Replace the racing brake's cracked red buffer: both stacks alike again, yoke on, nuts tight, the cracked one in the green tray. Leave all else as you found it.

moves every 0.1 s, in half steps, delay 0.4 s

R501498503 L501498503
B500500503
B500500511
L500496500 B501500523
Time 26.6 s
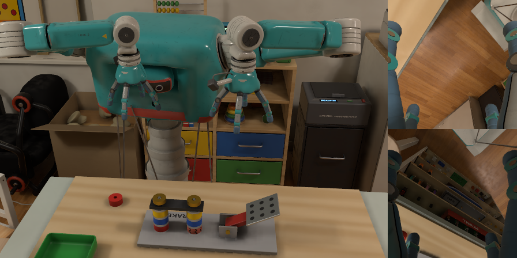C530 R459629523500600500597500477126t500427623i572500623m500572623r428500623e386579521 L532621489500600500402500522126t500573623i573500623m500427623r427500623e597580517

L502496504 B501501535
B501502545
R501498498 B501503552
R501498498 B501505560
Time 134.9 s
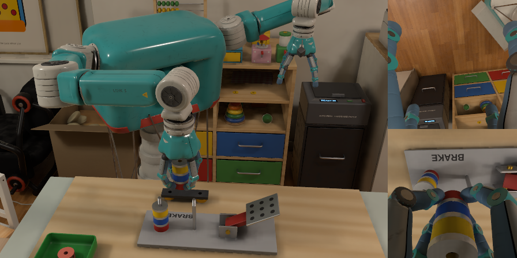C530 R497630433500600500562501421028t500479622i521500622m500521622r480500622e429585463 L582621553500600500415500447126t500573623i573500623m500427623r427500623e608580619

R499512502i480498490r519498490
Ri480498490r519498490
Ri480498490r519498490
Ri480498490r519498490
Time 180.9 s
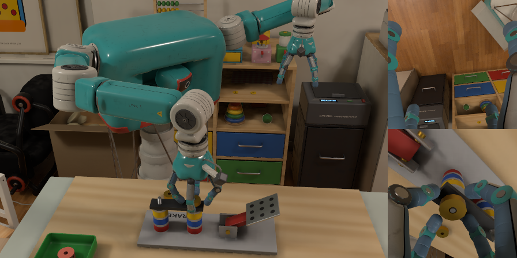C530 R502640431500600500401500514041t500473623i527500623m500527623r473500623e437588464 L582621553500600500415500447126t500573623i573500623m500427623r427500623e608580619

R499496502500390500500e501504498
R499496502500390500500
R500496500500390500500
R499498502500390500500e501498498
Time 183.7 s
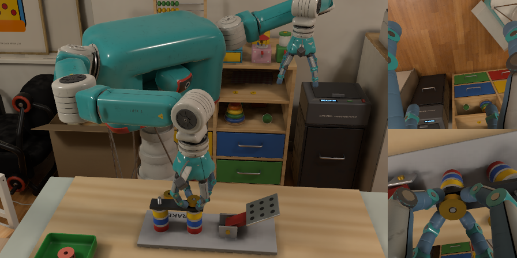C530 R502640431500600500449500586027t500480623i521500623m500520623r481500624e437594463 L582621553500600500415500447126t500573623i573500623m500427623r427500623e608579619

R497498501498584499500t500511494
R497496501500604500500i484500492m500483491
R497496501500608500500e500496500
R499496502500610500500t500512493i482500490m500481489r521500489
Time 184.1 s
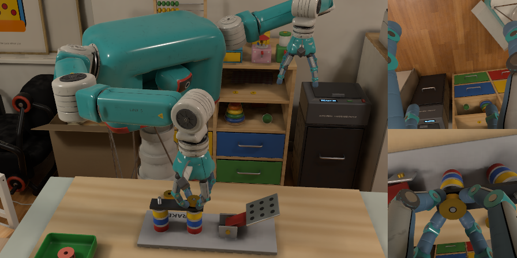C530 R502640431500600500448500585024t500481623i519500623m500519623r482500623e437594463 L582621553500600500415500447126t500573623i573500623m500427623r427500623e608580619

R499496502500610500500t500512494m500480490
R499496502500608500500t500513493i480500489m500479489r522500488e499494502
R499496502500608500500m500479488
R499496502500608500500t500514493r523500488
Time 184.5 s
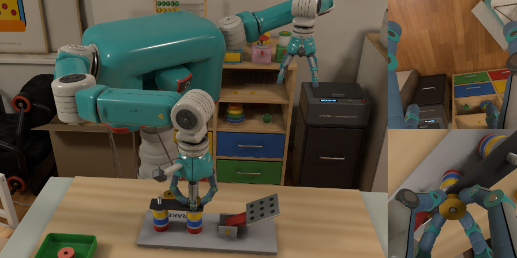C530 R502640431500600500517500599023t500482622i519500623m500518623r482500623e437594463 L582621553500600500415500447126t500573623i573500623m500427623r427500623e608580619

R499496502500610500500i479500489m500478488
R499496502500610500500e500494500
R499496502500608500500
R499496502500608500500
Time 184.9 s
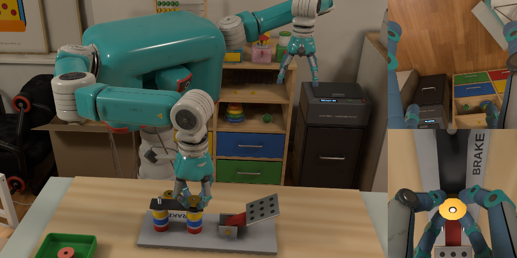C530 R502640431500600500584500554023t500482622i519500622m500518623r483500623e437593463 L582621553500600500415500447126t500573623i573500623m500427623r427500623e608580619

R499496502500608500500
R501496503500610500500e502494501
R501496503500610500500
R499496502500610500500
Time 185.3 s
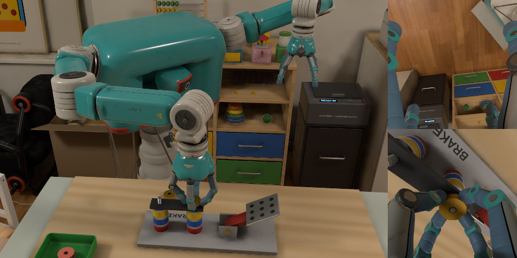C530 R502640431500600500597500475023t500482622i519500622m500518623r483500623e437592463 L582621553500600500415500447126t500573623i573500623m500427623r427500623e608581619

R499496502500608500500e500492500
R501496503500608500500
R501496503498610499500
R499496502500610500500
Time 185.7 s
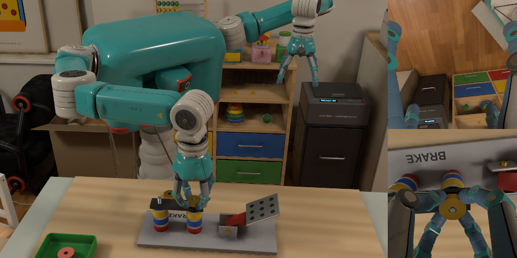C530 R502640431500600500547500412023t500482622i518500622m500518623r483500623e437592463 L582621553500600500415500447126t500573623i573500623m500427623r427500623e608580619

R500496500500604500500
R500496500500570500500
hold
hold
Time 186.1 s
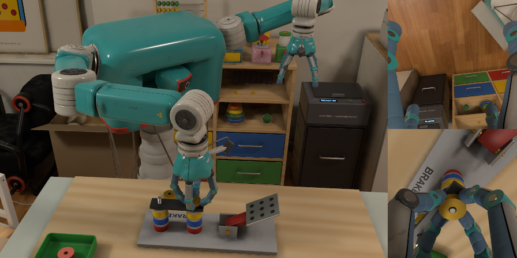C530 R502640431500600500467500405023t500482622i519500622m500518623r483500623e437591463 L582621553500600500415500447126t500573623i573500623m500427623r427500623e608580619

hold
R499496502498504499500t500508496i488500494m500487494r514500493
Rt500501500i499500500m500499500r501500500
Rt500499500i501500500m500501500r499500500
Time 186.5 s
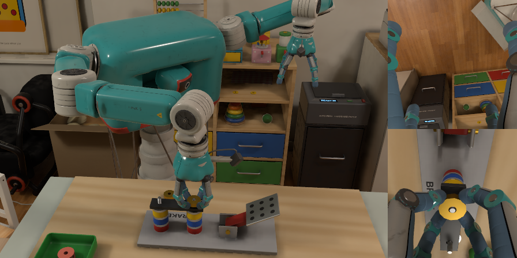C530 R502640431500600501426500433023t500482622i519500623m500518623r482500624e437591463 L582621553500600500415500447126t500573623i573500623m500427623r427500623e608580619

Rt500497500i502500500m500502500r498500500
Rt500497499i503500499m500503499r497500499
Rt500493499i507500499m500507499r491500499
Rt500493500i508500500m500508500r490500499
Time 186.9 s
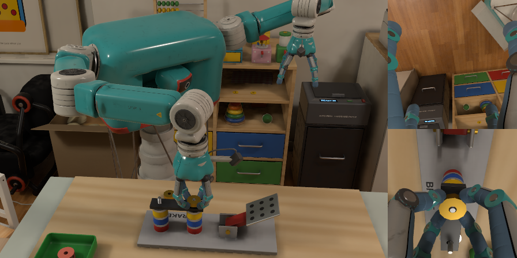C530 R502640431500600500426500433026t500481623i520500623m500520623r481500624e437591463 L582621553500600500415500447126t500573623i573500623m500427623r427500623e608580619

Rt500495501i506500501r493500500
Rm500503500r497500500
Rm500501500
hold
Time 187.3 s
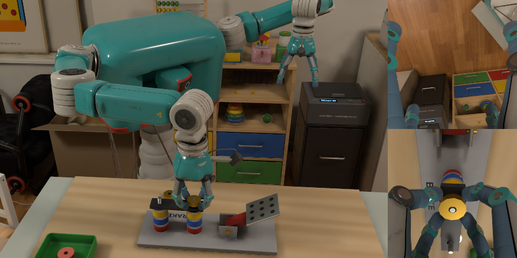C530 R502640431500600500425500434036t500475622i524500622m500524623r476500623e437591463 L582621553500600500415500447126t500573623i573500623m500427623r427500623e608580619

R500496500
R499488502500498500500
R499472502500496500500e504478505
R494458513500488500500e493472503
R483454536500476500500
R467464559500466500500
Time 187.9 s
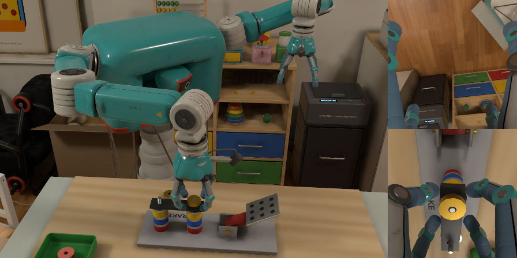C530 R502640431500600500425500434043t500472623i529500623m500528623r471500623e437591463 L582621553500600500415500447126t500573623i573500623m500427623r427500623e608580619

R457476579500462500500
R451494592500462500500
R452516595502462501500
R458540582502462501500e449512495
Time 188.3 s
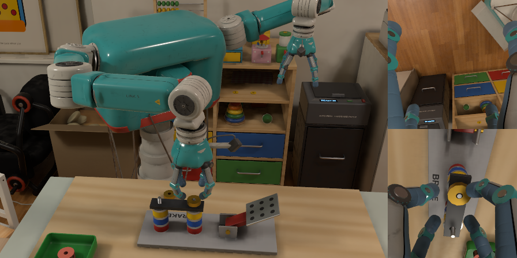C530 R500633434500600500432500427043t500472623i529500623m500528623r471500623e434586463 L582621553500600500415500447126t500573623i573500623m500427623r427500623e608580619

R469566559502464501500e468522495
R481578535502464501500
R491570518500462500500
R499556506500462500500
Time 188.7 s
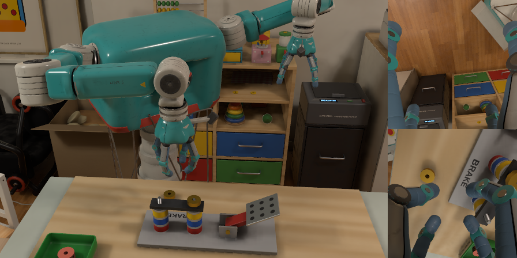C530 R491632453500600500456500410043t500472623i529500623m500528623r471500623e418584462 L582621553500600500415500447126t500573623i573500623m500427623r427500623e608580619

R501546503500462500500
R499534502500470500500
R499514502500486500500
R500500500500496500500
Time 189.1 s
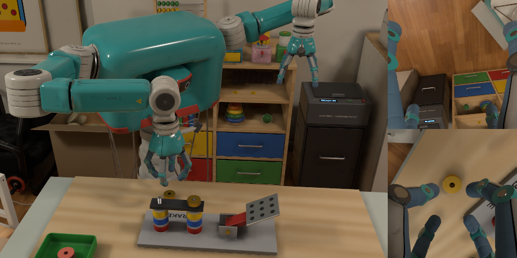C530 R486648462500600500483500401043t500472623i529500623m500528623r471500623e413591460 L582621553500600500415500447126t500573623i573500623m500427623r427500623e608580619

hold
hold
R497508501500484500500t500501500i498500500m500499500r502500500
R498518499500468500500t500506499i492500498m500492498r508500498
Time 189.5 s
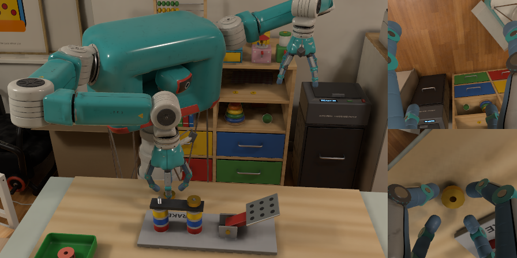C530 R486655462500600500504500400043t500472623i529500623m500528623r471500623e414595460 L582621553500600500415500447126t500573623i573500623m500427623r427500623e608580619

R500522500500464500500t500503500i497500500m500497500r503500500
R500518500500466500500t500504499i495500499m500495499r505500499
R499510502500478500500t500508497i489500496m500489496r511500496
R499504502t500504501i496500501m500497501r503500501
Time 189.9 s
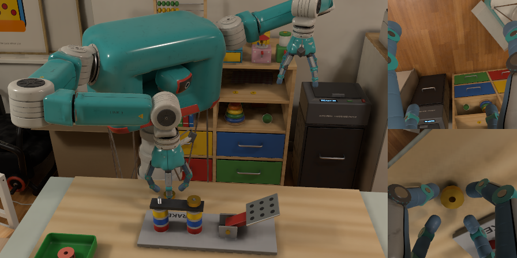C530 R486656462500600500510500400043t500472623i529500623m500528623r471500623e414595460 L582621553500600500415500447126t500573623i573500623m500427623r427500623e608580619

Rt500502501i498500501m500499501r502500501
Rt500500499i498500500m500499500r502500500
Rt500506496i489500494m500489495r511500495
Rt500512494i481500490m500481490r518500490
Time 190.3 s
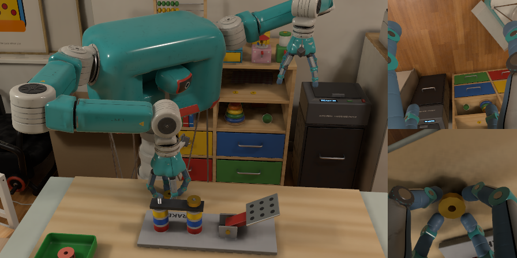C530 R486661461500600500533500405030t500478622i521500622m500521621r478500622e414598460 L582621553500600500415500447126t500573623i573500623m500427623r427500623e608580619

Ri482500490r518500490
Ri483500491
Rt500510495m500484492
hold
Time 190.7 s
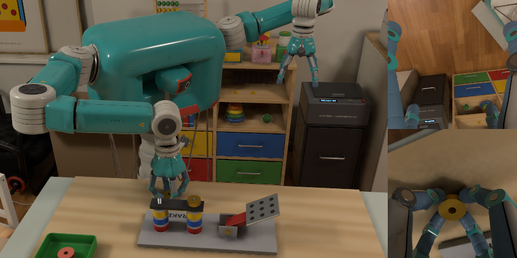C530 R486661462500600500533500406025t500480621i519500622m500519622r481500622e414598459 L582621553500600500415500447126t500573623i573500623m500427623r427500623e608580619

R499494502500498500500
R499480502500492500500
R499462497500484500500
R498440487500476500500e498466503
R497420475500468500500
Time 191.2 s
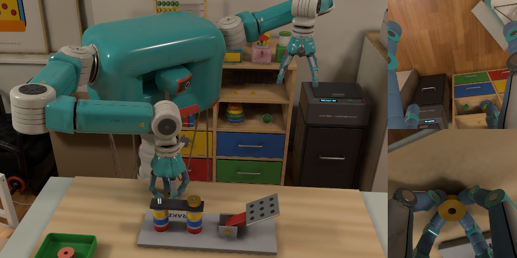C530 R486661462500600500533500406023t500482621i518500621m500518621r482500621e414598459 L582621553500600500415500447126t500573623i573500623m500427623r427500623e608580619

R494414459500462500500
R493420442500462500500
R492428428500462500500
R493436423500462500500
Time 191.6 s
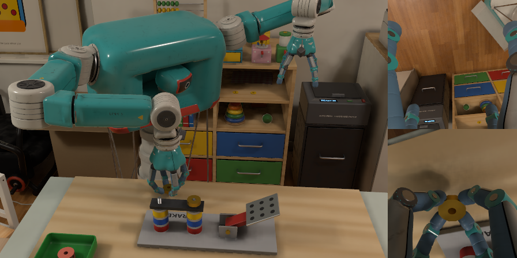C530 R486654460500600500544500410023t500482621i518500621m500518621r482500621e414594460 L582621553500600500415500447126t500573623i573500623m500427623r427500623e608580619

R493450426500462500500
R494464436500462500500
R494486456500462500500
R496504476498458499500
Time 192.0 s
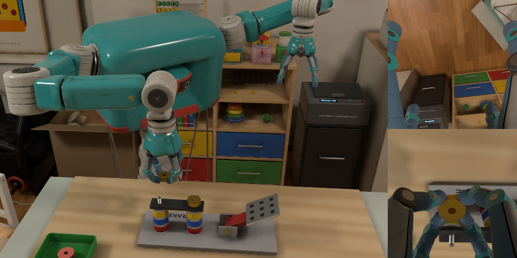C530 R485637448500600500567500426023t500482621i518500621m500518621r482500621e413588461 L582621553500600500415500447126t500573623i573500623m500427623r427500623e608580619

R499506490498436499500
R501500498498414499500e503500499
R499496502500404500500r516500492
R498496503500402500500
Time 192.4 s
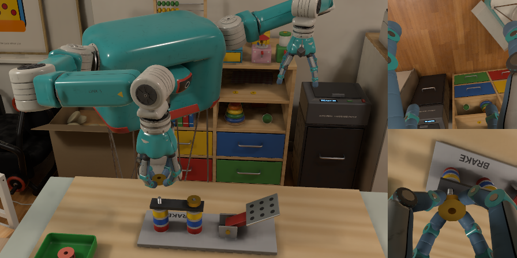C530 R484629434500600501585500448023t500482621i518500621m500518621r482500621e417587461 L582621553500600500415500447126t500573623i573500623m500427623r427500623e608580619

R499498502500402500500
R499498502500402500500
R499496502500402500500e503500499
R499496502500402500500
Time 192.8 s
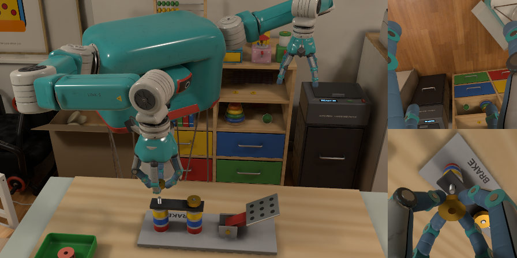C530 R483630432500600500600500505023t500482621i518500621m500518621r482500621e417588461 L582621553500600500415500447126t500573623i573500623m500427623r427500623e608580619

R499496502498402499500
R499498502500402500500
R499496502500402500500e500500500
R499496502500402500500
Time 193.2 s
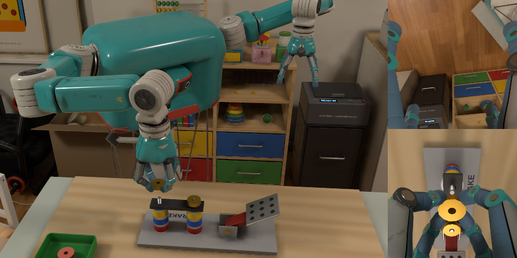C530 R483631432500600500570500571023t500482621i518500621m500518621r482500621e417589461 L582621553500600500415500447126t500573623i573500623m500427623r427500623e608580619

R499496502500402500500
R499498502500402500500
R499498502500402500500
R499496502500408500500e499498502
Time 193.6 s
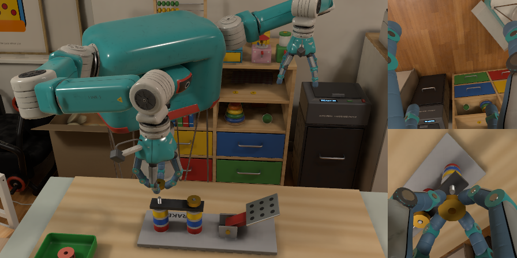C530 R484631432500600500503500600023t500482621i518500621m500518621r482500621e418590461 L582621553500600500415500447126t500573623i573500623m500427623r427500623e608580619

R499496502500444500500t500511494i484499492r516499492
R500496500500480500500
hold
R499496502
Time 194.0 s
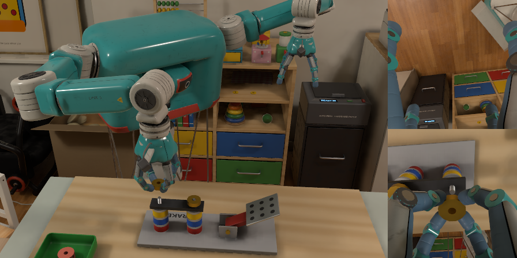C530 R483631432500600500434500575023t500482621i518500621m500518621r482500621e418591460 L582621553500600500415500447126t500573623i573500623m500427623r427500623e608580619

R499498502
R497508501
R496520502
R498524503
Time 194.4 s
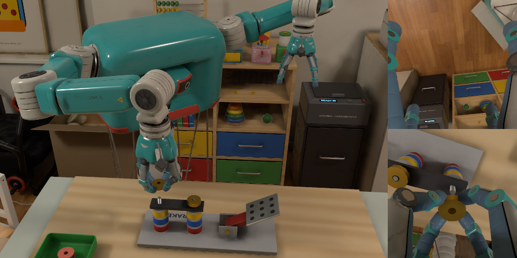C530 R484631432500600500417500556023t500482621i518500621m500518621r482500621e418591460 L582621553500600500415500447126t500573623i573500623m500427623r427500623e608580619

R499522502
R499518502
R499514502
R499512502
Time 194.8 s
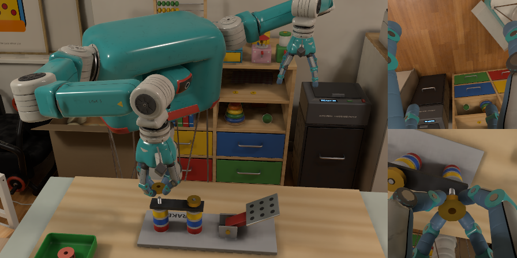C530 R483634432500600500417500556023t500482621i518500621m500518621r482500621e417592460 L582621553500600500415500447126t500573623i573500623m500427623r427500623e608580619

R499510502
Ri484499492r516499493
Ri484499492r516499493
Ri484499492r516499493
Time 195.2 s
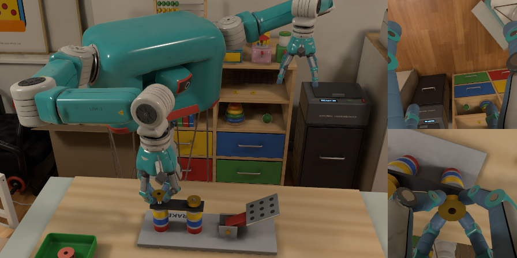C530 R483638432500600500417500556023t500482621i518500621m500518621r482500621e417594460 L582621553500600500415500447126t500573623i573500623m500427623r427500623e608580619

Ri484499492r516499492
R499498502500508500500i484499492r516499492
R499498502500546500500i484499492r516499492
R499500502500586500500i484499492r516499492
R499500502500604500500i484499492r516499492e500494500
R499498502500608500500i484499492r516499492
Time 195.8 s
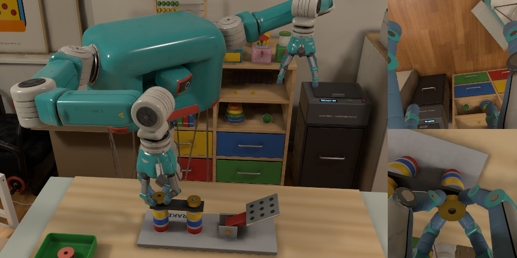C530 R483639432500600500417500556023t500482621i518500621m500518621r482500621e416595460 L582621553500600500415500447126t500573623i573500623m500427623r427500623e608580619

R499498502500608500500i484499492r516499492
R499498502500608500500i484499492r516498492
R499498502499608502500i484498492r516498492
R499500502499608502500i484498492r516498492e499492502
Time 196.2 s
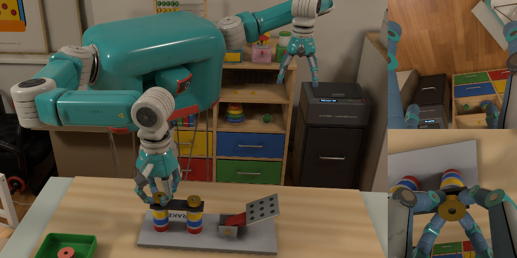C530 R483639432500600500458500591022t500482621i518500621m500518621r482500621e416595460 L582621553500600500415500447126t500573623i573500623m500427623r427500623e608581619

R499498502500608500500i484498492r516498492
R497498501498608499500i484498492r516498492
R497500501500608500500i484498492r516498492
R499498502500608500500i484498492r516498492
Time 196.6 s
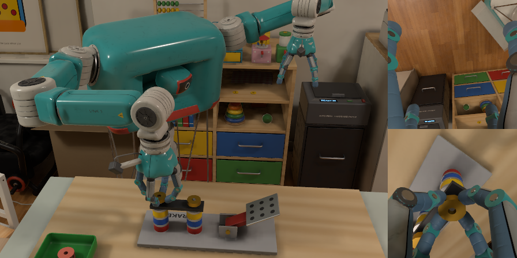C530 R483639432500600500538500592023t500482621i518500621m500518621r482500621e416595460 L582621553500600500415500447126t500573623i573500623m500427623r427500623e608581619

R499498502500608500500i484498492r516498492e500492500
R499498502500608500500i484498492r516498492
R497498501500608500500i484498492r516498492
R499500502500608500500i484498492r516498492
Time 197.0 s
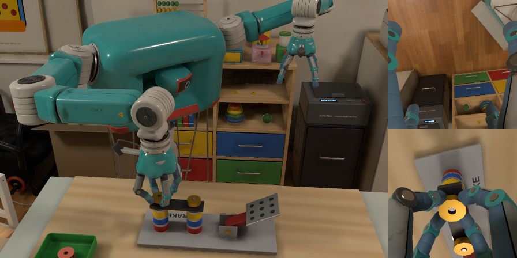C530 R483640432500600500594500535022t500482621i518500621m500518621r482500621e416593460 L582621553500600500415500447126t500573623i573500623m500427623r427500623e608580619

R499498502500608500500i484498492r516498492e497496501
R499498502500608500500i484498492r516498492
R499500502500608500500i484498492r516498492
R498498503500608500500i484498492r516498492e499492502 Le500502500
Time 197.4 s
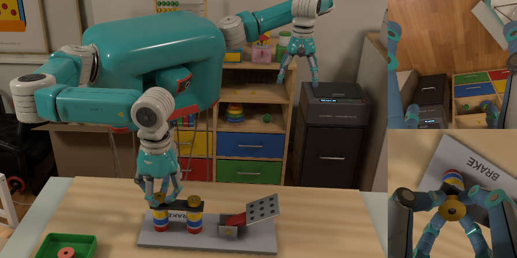C530 R483640432500600500590500456022t500482621i518500621m500518621r482500621e416592460 L582621553500600500415500447126t500573623i573500623m500427623r427500623e608580619

R499498502500608500500i484498492r516498492
R499498502500608500500i484498492r516498492
R498498503500608500500i484498492r516498492
R499500502500608500500i484498492r516498492e499492502
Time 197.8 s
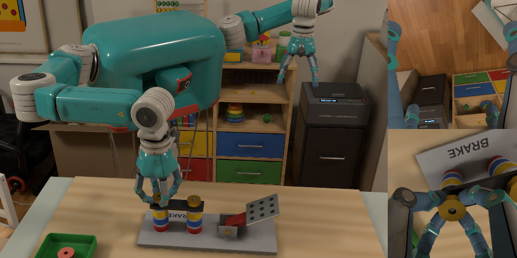C530 R483640432500600500528500404022t500482621i518500621m500518621r482500621e416592460 L582621553500600500415500447126t500573623i573500623m500427623r427500623e608580619

R499498502500608500500i484498492r516498492
R499498502500608500500t500508496i488499494m500488494r512499494
R499500502500608500500t500503499i496500498m500496498r504500498
R499500502498600499500t500499500i501500500m500501500r499500500
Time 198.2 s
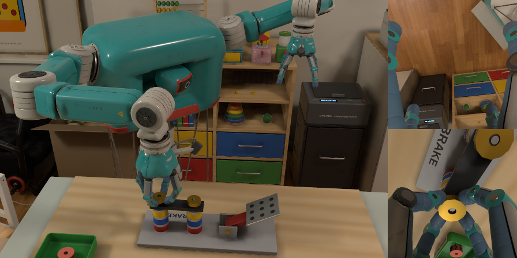C530 R483640432500600500449500414022t500482621i518500621m500518621r482500621e416591460 L582621553500600500415500447126t500573623i573500623m500427623r427500623e608580619

R499498502500562500500t500498500i502500500m500502500r498500500e502492501
R499498502500522500500t500497500i503500500m500503500r497500500
R499498502t500497500r497500500
Rt500498500m500502500
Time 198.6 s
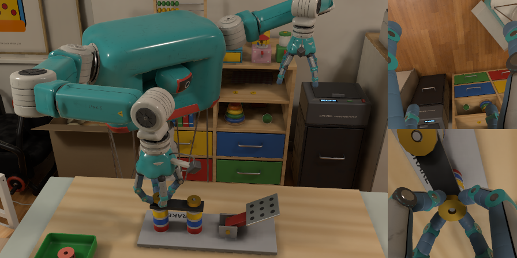C530 R483640432500600500402500478023t500481621i518500621m500518621r482500621e416589461 L582621553500600500415500447126t500573623i573500623m500427623r427500623e608580619

R499496502500492500500t500498501i503500501m500503501r497500501
R500496500500454500500t500497501i504500501m500504501r496500501
R500496500500414500500t500497501i504500501m500504501r496500501
R499496502500394500500t500497501i503500501m500503501r497500501
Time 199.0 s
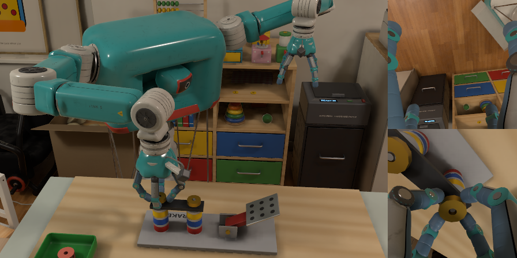C530 R483640433500600500400500506029t500478621i521500621m500521621r479500621e416588461 L582621553500600500415500447126t500573623i573500623m500427623r427500623e608580619

R499498502500390500500i502500501m500503501r498500501
R499498502500390500500m500502501e497502501
R499496502500392500500
R499494502500392500500i501500500r499500500
